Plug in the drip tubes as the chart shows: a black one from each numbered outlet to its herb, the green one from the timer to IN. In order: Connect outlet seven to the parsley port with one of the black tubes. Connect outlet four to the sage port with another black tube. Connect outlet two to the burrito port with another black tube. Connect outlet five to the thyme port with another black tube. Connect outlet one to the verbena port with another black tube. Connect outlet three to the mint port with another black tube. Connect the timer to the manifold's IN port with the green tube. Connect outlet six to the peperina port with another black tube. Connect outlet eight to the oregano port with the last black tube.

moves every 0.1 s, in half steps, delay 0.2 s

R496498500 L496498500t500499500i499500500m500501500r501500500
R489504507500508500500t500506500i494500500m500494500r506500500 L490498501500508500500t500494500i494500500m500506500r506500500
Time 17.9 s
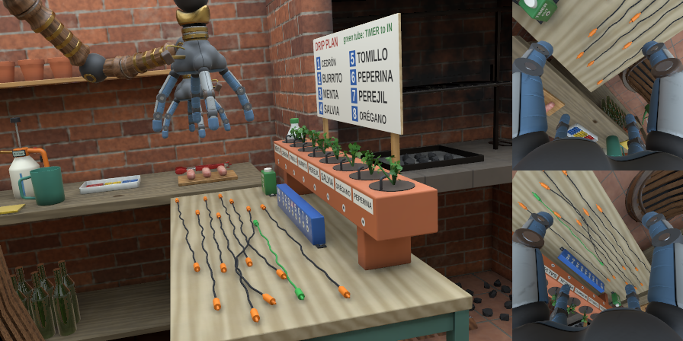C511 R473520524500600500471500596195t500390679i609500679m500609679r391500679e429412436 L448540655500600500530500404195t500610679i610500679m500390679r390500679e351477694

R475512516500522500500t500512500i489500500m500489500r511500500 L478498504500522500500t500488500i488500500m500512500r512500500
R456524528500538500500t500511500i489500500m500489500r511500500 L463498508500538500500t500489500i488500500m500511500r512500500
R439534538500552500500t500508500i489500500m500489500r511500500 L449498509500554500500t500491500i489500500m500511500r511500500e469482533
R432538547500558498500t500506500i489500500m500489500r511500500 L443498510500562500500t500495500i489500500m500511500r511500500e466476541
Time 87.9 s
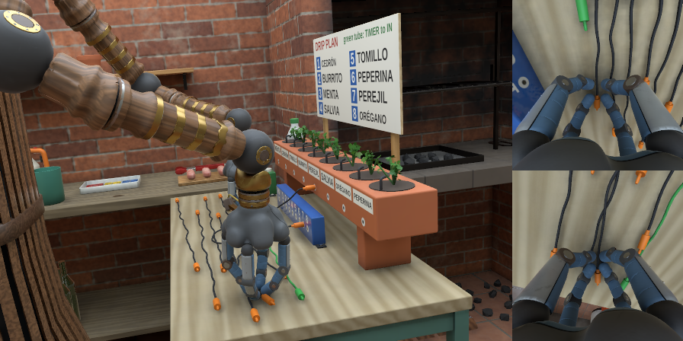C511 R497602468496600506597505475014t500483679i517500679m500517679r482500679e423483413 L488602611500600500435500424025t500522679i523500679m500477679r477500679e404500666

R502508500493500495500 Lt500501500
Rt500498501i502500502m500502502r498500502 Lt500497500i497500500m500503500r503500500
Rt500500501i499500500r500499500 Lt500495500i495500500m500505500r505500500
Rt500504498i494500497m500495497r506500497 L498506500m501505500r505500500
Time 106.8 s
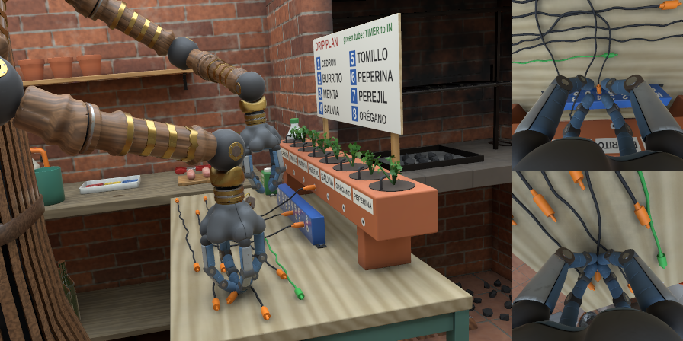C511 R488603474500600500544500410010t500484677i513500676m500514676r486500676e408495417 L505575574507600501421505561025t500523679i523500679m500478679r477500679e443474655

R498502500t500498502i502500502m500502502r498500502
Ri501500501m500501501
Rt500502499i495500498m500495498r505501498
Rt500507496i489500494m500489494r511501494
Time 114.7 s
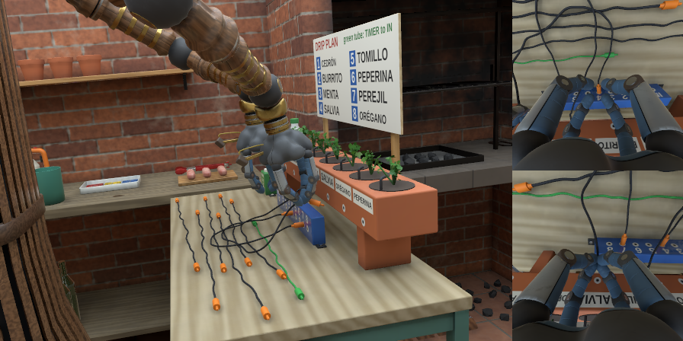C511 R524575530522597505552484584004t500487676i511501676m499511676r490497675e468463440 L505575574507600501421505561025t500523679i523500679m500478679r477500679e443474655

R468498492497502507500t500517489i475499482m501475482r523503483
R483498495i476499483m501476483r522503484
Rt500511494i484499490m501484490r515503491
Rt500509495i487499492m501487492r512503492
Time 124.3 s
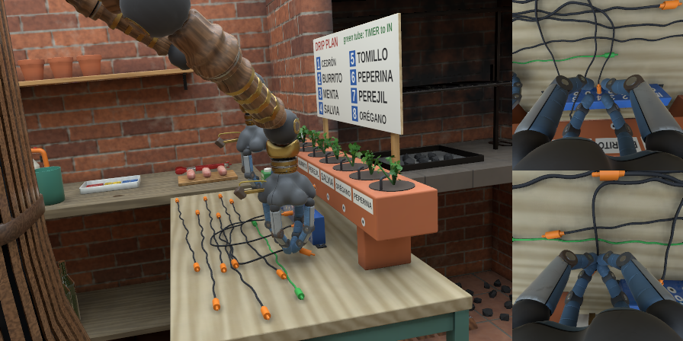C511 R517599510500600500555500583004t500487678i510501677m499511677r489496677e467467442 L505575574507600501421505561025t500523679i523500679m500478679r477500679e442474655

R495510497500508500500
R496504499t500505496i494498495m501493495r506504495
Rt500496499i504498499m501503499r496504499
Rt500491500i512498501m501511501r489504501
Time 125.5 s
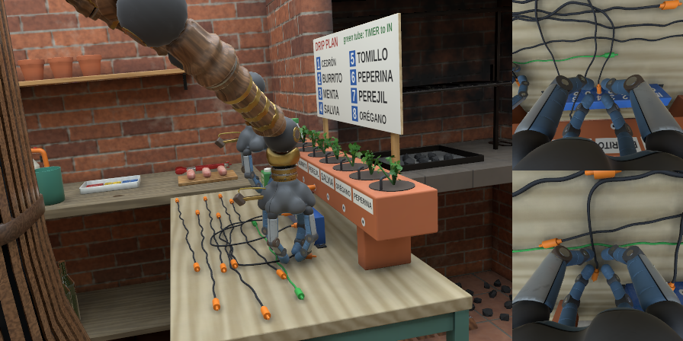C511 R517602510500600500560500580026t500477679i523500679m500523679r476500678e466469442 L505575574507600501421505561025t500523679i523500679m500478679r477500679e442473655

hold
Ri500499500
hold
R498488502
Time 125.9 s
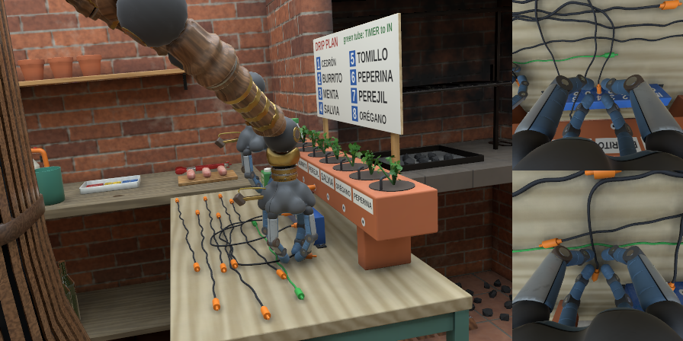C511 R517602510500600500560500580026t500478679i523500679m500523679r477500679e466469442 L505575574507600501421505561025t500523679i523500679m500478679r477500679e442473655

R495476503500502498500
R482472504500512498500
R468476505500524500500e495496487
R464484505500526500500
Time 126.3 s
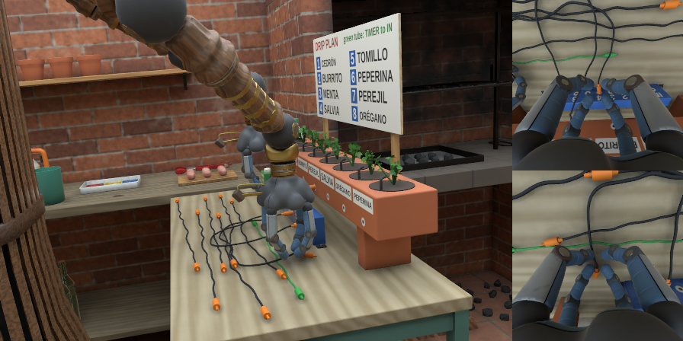C511 R515598510501600500563499578026t500478679i523500679m500523679r477500679e465468440 L505575574507600501421505561025t500523679i523500679m500478679r477500679e442473655

R469490507500524500500
R479496506500516502500
hold
hold
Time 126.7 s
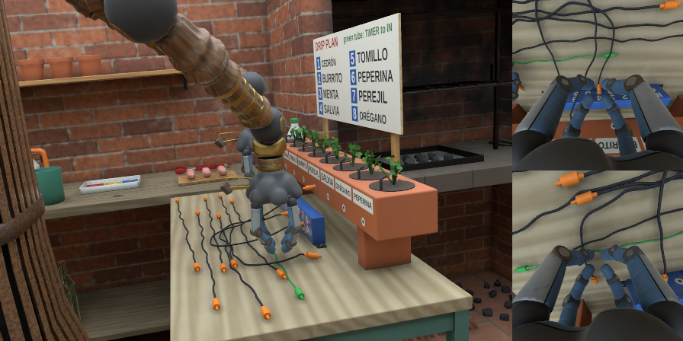C511 R509596511500600500575499566026t500478679i523500679m500523679r477500679e463468436 L505575574507600501421505561025t500523679i523500679m500478679r477500679e442474655

hold
hold
hold
hold
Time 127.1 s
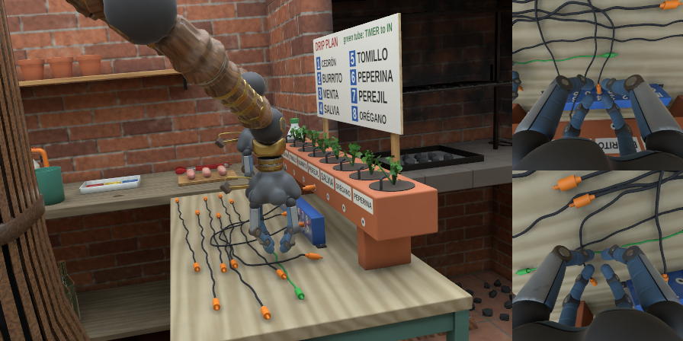C511 R509596511500600500576500566026t500478679i523500679m500523679r477500679e463468436 L505575574507600501421505561025t500523679i523500679m500478679r477500679e443474655

hold
hold
hold
hold
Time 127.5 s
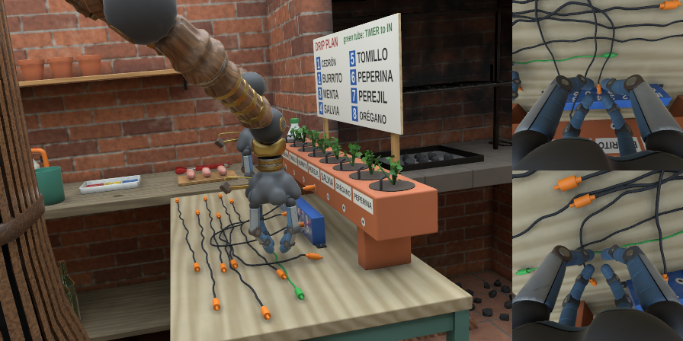C511 R509596511500600500575500566026t500478679i523500679m500523679r477500679e463468436 L505575574507600501421505561025t500523679i523500679m500478679r477500679e443474655

R499498494498490500500
R503498485498480500500
R507498476500468498500
R509498467500460500500
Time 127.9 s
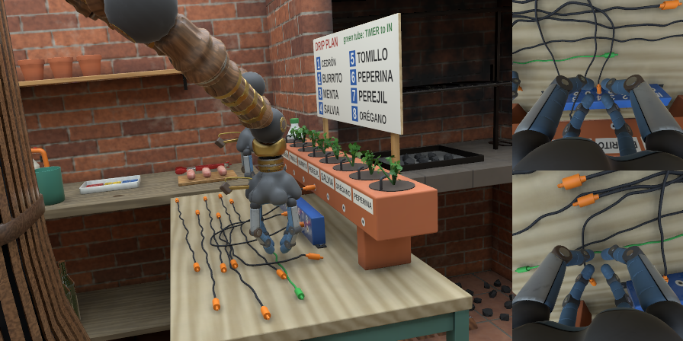C511 R510596509500600500570500571026t500478679i523500679m500523679r477500679e463467436 L505575574507600501421505561025t500523679i523500679m500478679r477500679e443473655

R509496465500456500500e513474495
R511496467500458500500e514474497
R509498476500466500500e510484500
R505498483500476500500
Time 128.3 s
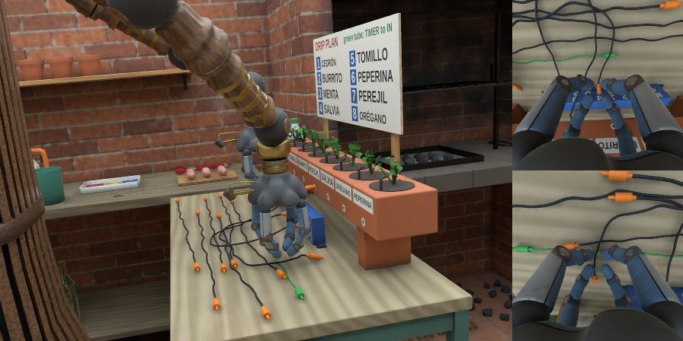C511 R513596502500600500544500590026t500478679i523500679m500523679r477500679e465462434 L505575574507600501421505561025t500523679i523500679m500478679r477500679e442474655

R500498492500488500500
R500496498500496500500
hold
hold
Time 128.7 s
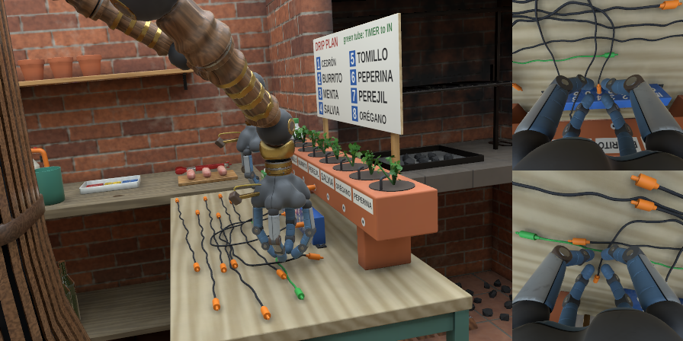C511 R514596500500600500533500594026t500478679i523500679m500523679r477500679e466460433 L505575574507600501421505561025t500523679i523500679m500478679r477500679e443474655

R503500505500506500500
R513504512500512500500
R522506518498518500500
R527508523498522500500
R523512520500518498500
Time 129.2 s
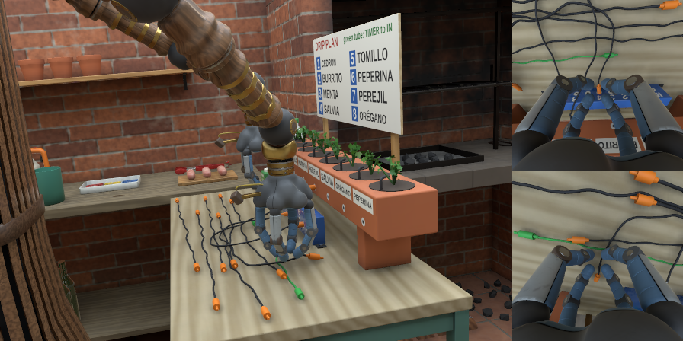C511 R516597501500600500539500592026t500478679i523500679m500523679r477500679e466462436 L505575574507600501421505561025t500523679i523500679m500478679r477500679e443474655

R515514511500510498500
R505512505
R502506502
R500502502
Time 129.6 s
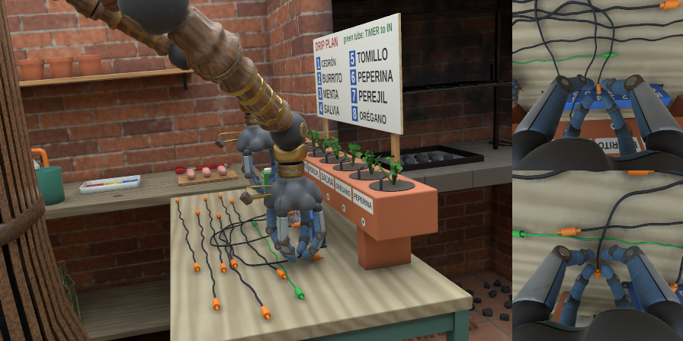C511 R521600504499600500549501587026t500478679i523500679m500523679r477500679e467466441 L505575574507600501421505561025t500523679i523500679m500478679r477500679e443474655

hold
hold
Rt500503500i497500500m500497500r502500500
Rt500505500i495500500m500495500r508500500
Rt500505500i495500500m500495500r504500500
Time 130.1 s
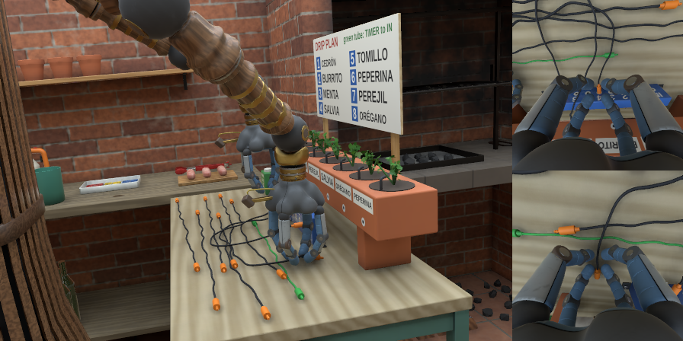C511 R521601504500600500549500587025t500478679i523500679m500523679r477500679e467466441 L505575574507600501421505561025t500523679i523500679m500478679r477500679e443474655

Rt500505500i494500500m500494500r505500500
Rt500502500i497500500m500497500
Rt500504498i494500497m500495497r506500498
Rt500502500i497500500m500497500r502500500
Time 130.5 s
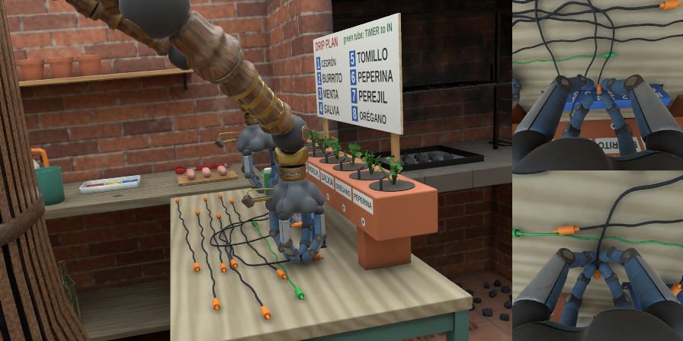C511 R521601504500600500549500587013t500484679i517500679m500517679r482500679e467466441 L505575574507600501421505561025t500523679i523500679m500478679r477500679e443474655

Rt500503499i495500498m500496498r503500498
Rt500506497i490500495m500490496r508500496
Rt500511494i484500491m500485492r515500492
Rm500486492
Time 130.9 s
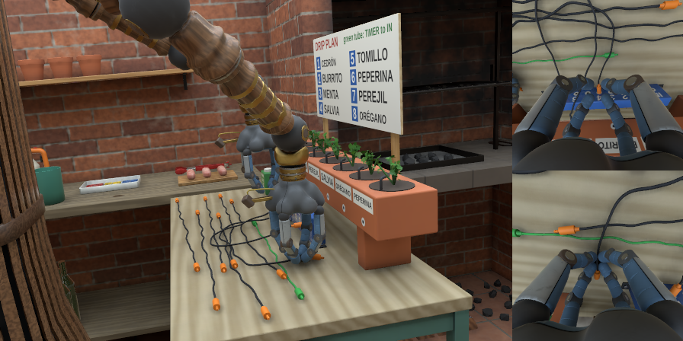C511 R521601504500600500549500587010t500485679i515500679m500515679r485500678e467466441 L505575574507600501421505561025t500523679i523500679m500478679r477500679e443474655

hold
Rr512500493
Rm499488493
hold
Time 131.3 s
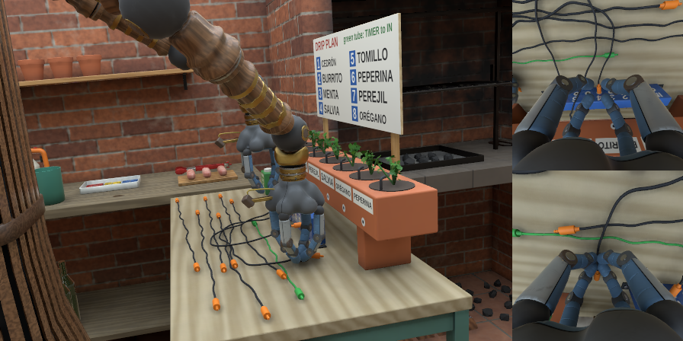C511 R521601504500600500549500587005t500486679i512500677m501511677r488500677e467466441 L505575574507600501421505561025t500523679i523500679m500478679r477500679e443474655

hold
hold
Rt500509495i489500493m499490494r510500494
Rt500503497i496500497m499497498r503500498
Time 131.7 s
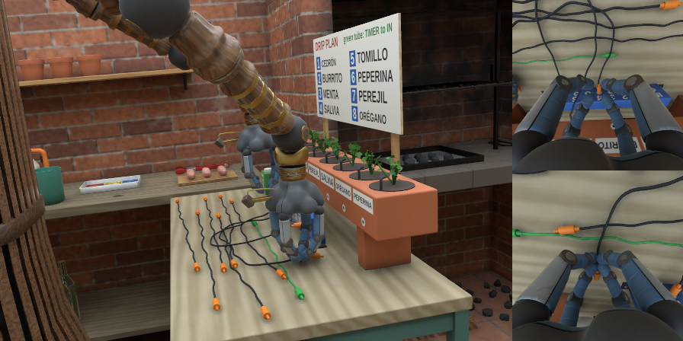C511 R521601504500600500549500587005t500486679i512500677m501511677r488500677e467466441 L505575574507600501421505561025t500523679i523500679m500478679r477500679e443474655

Rt500497499i504500500m499505501r496500501
Rt500495500i507500501m499507502r494501502
Rt500495501i507500502m498507502r493501502
Ri507499502m499506501r494501502
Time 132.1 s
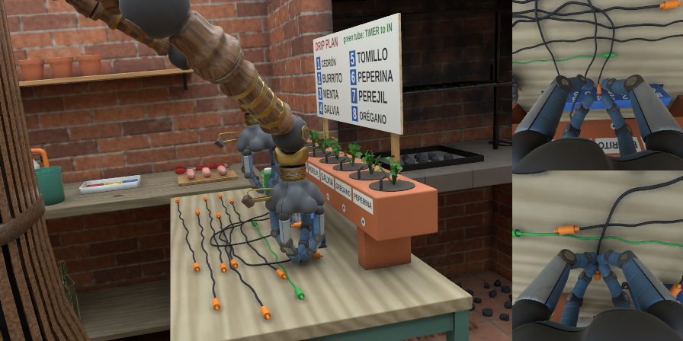C511 R521601504500600500549500587010t500485678i513501677m501514677r486499677e467466441 L505575574507600501421505561025t500523679i523500679m500478679r477500679e443474655

Ri502500501m500502500r498500500
Rt500501500
R500498502500502500500t500501500i499500500m500499500r501500500
R505498503500504500500
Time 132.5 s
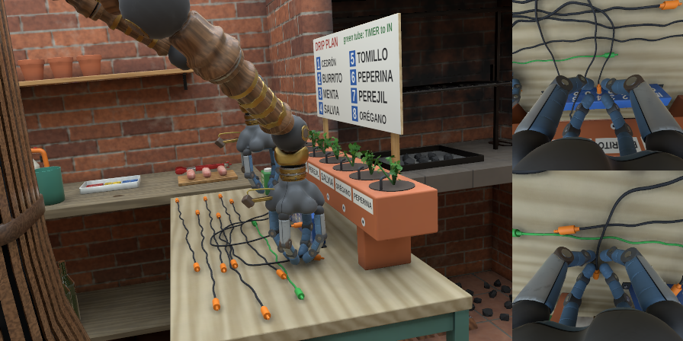C511 R521601504500600500549500587020t500480679i520500679m500520679r480500679e467466441 L505575574507600501421505561025t500523679i523500679m500478679r477500679e443474655

R505500503
hold
hold
Rt500503500i497500500m500497500r503500500
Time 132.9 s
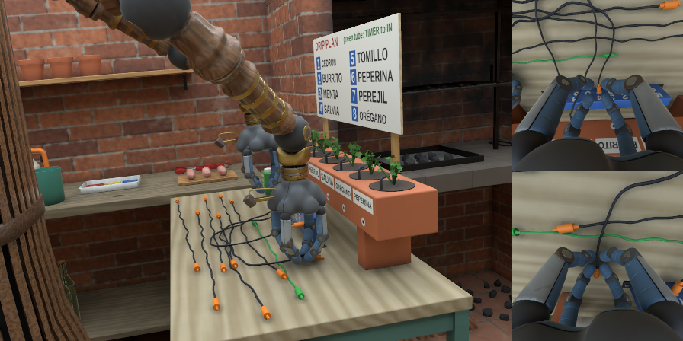C511 R523601504500600500551500586018t500481679i519500679m500519679r481500679e468467442 L505575574507600501421505561025t500523679i523500679m500478679r477500679e443474655

Rt500505500i495500500m500495500r505500500
Rt500502500i497500500m500497500r503500500
Rt500504498i494500497m500495497r506500497
Rt500508496i488500494m500489494r512500494
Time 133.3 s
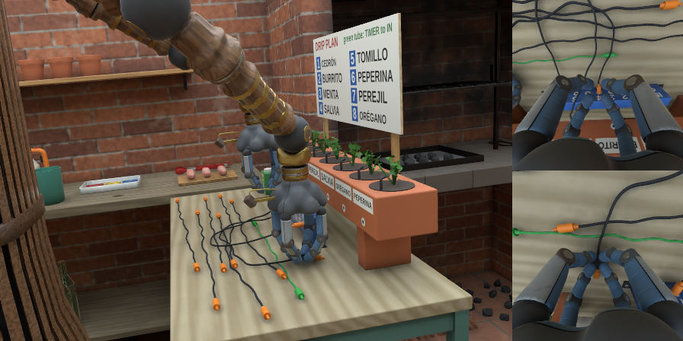C511 R522601504500600500551500586012t500484679i517500679m500516679r484500679e468467442 L505575574507600501421505561025t500523679i523500679m500478679r477500679e443474655

Rt500511494i484500491m500485491r516500491
Rt500508496i487500493m500488494r511500494
Rt500504498i493500497m500495498r505500498
Rt500503498i495500497m499497499r503501499
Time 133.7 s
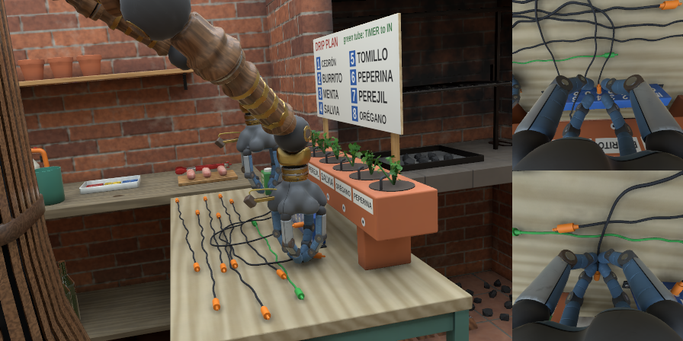C511 R523601504500600500551500586005t500487678i513500678m501512676r489499677e468467442 L505575574507600501421505561025t500523679i523500679m500478679r477500679e443474655

hold
Rt500504498m499496498r504501498
Ri494499497m499495498
Ri493499497
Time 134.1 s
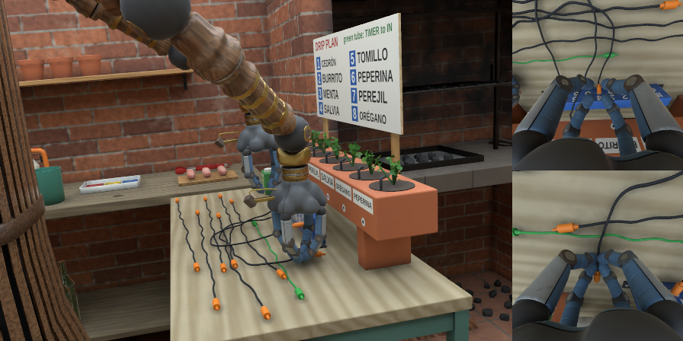C511 R523601504500600500551500586006t500487678i513501678m501512677r489499677e468467442 L505575574507600501421505561025t500523679i523500679m500478679r477500679e443474655

Rm499495497r505501497
Rt500505497i493499496m499494497
Ri492500496r506501497
Rm499494497
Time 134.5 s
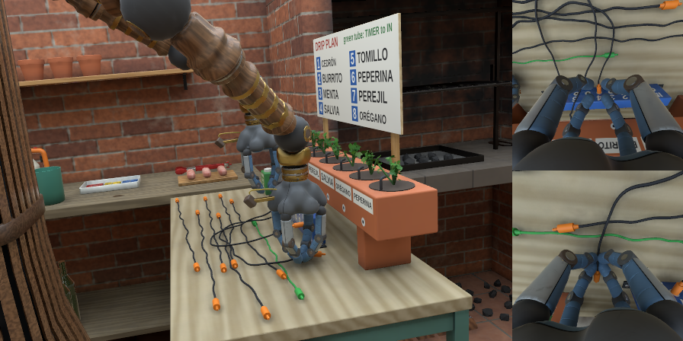C511 R523601504500600500551500586005t500487678i513501678m501512677r489499677e468467442 L505575574507600501421505561025t500523679i523500679m500478679r477500679e443474655

hold
Rt500506497i492499495r507501496
Ri491500495m499493496
Rt500505497i492500495m499494496r506501496
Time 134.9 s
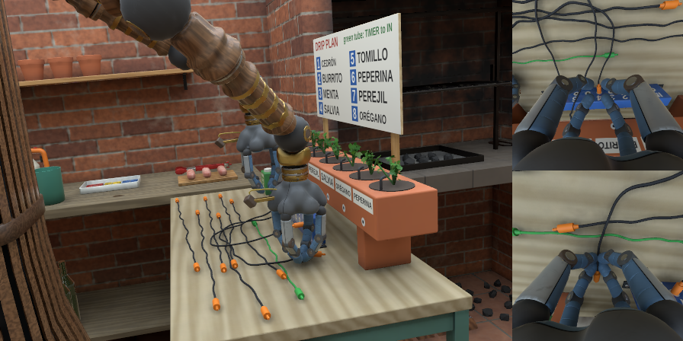C511 R523601504500600500551500586005t500487678i513500678m501512677r489499677e468467442 L505575574507600501421505561025t500523679i523500679m500478679r477500679e443474655

Rt500501499i497499498m499499499r501501499
Rt500495500i504499500m499506501r494501501
Rt500493501i507499501m499508502r491501502
Rt500493501i507499501m499509502r490501502
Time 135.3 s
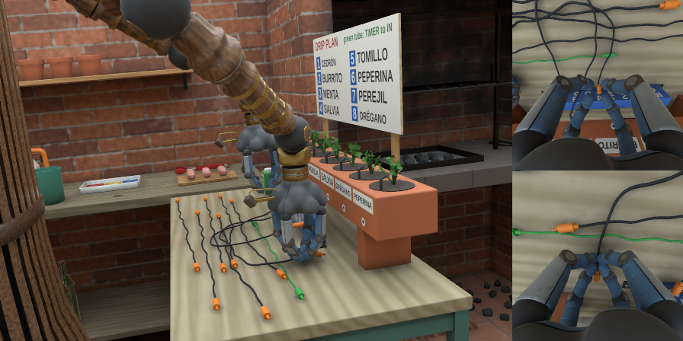C511 R523601504500600500551500586006t500487678i513501678m501512677r489499677e468467442 L505575574507600501421505561025t500523679i523500679m500478679r477500679e443474655

Rm499505502r494501502
Rm500502501
Rr500501500
R498496502500502500500t500501500r501500500
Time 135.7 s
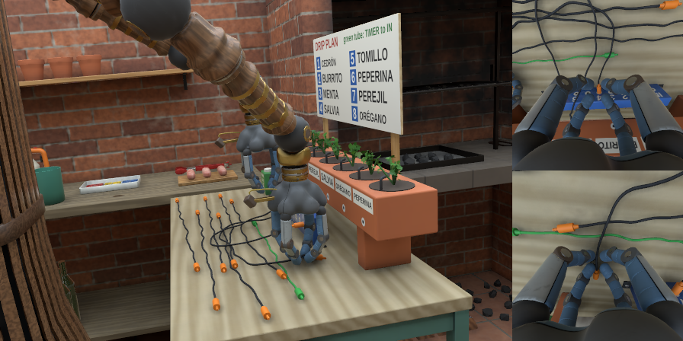C511 R523601504500600500551500586022t500479679i520500679m500521679r479500679e468467442 L505575574507600501421505561025t500523679i523500679m500478679r477500679e443474655

R496492503500504500500
R496492503500506500500e506496507
Ri499500500
hold
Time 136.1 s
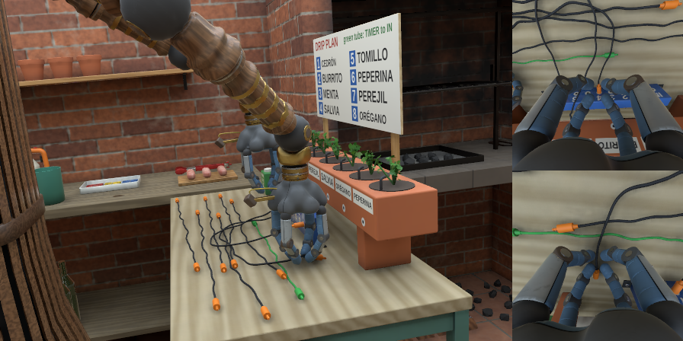C511 R522601505500600500552500585021t500480679i521500679m500521679r480500679e468466442 L505575574507600501421505561025t500523679i523500679m500478679r477500679e443474655

Rt500501500m500498500r502500500
Rt500505500i495500500m500494500r506500500
hold
Rt500505500i495500500m500495499
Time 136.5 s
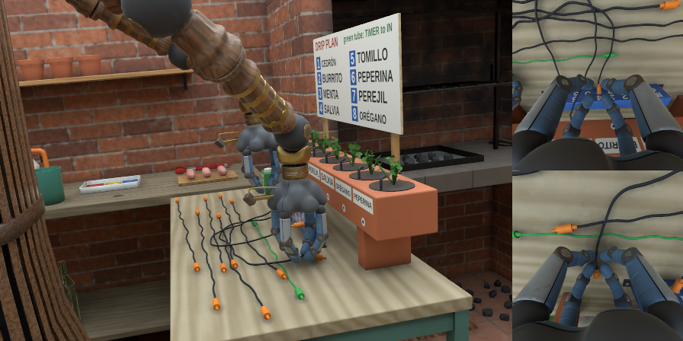C511 R522600505500600500553500585019t500481679i520500679m500520679r481500679e468466442 L505575574507600501421505561025t500523679i523500679m500478679r477500679e443474655

Rt500503499i495500498m500494497r506500497
Rt500507497i490500495m500488494r512500494
Rt500510494i486500492m500484491r516500491
Rm499485492r515501492
